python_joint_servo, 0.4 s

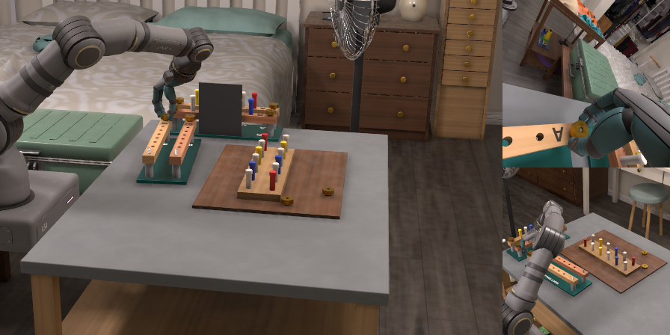R joints -3 41 52 77 6 77 -95, 348 336 79, 0 0 -100, -78 63 0, 25, tips 13 20 104, 17 58 105, 4 58 105. Torso joints 366. Base. Camera 834 -1588 662, -13 93 -34, 99 15 2
arm.servo_j([-0.050, 0.712, 0.902, 1.350, 0.106, 1.344, -1.661])
arm.gripper.move(0.025)
arm.move_thumb(0.013, 0.020, 0.104)
arm.move_index(0.017, 0.058, 0.105)
arm.move_middle(0.004, 0.058, 0.105)
torso.move(0.366)
base.move(0.000, 0.000, 0.000)

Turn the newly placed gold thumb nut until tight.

arm.servo_j([0.112, 0.306, 0.877, 1.817, 0.385, 0.753, -1.162])
arm.gripper.move(0.006)
arm.move_thumb(0.013, 0.031, 0.103)
arm.move_index(0.018, 0.051, 0.104)
arm.move_middle(0.004, 0.054, 0.104)
